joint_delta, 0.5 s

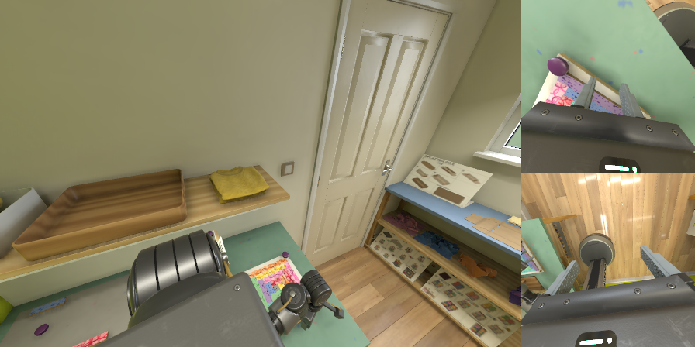R joints 120 41 -106 119 -83 21 167, 458 -279 454, 0 0 -100, 0 -100 0, 110. L joints -1 -4 9 106 -15 -104 -63, 399 271 69, 1 0 -100, -93 -36 -1, 43. Torso joints 924. Base. Head 61 28. Camera 94 79 848, 43 77 -47, 87 -49 0

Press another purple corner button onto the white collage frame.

R500499500499500500500500 L396475510598473506437500 B500500500 E499500
